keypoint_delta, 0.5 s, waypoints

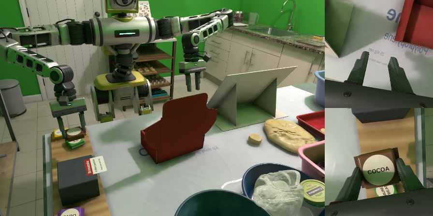R -301 486 683, 14 96 -24, -86 0 -51, 57. L 154 414 948, 13 97 -22, -87 1 -49, 35. Base. Camera 606, 2 48 88, 100 -3 0

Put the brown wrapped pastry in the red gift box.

R682494536495499497502500503 L500500500 B500500500
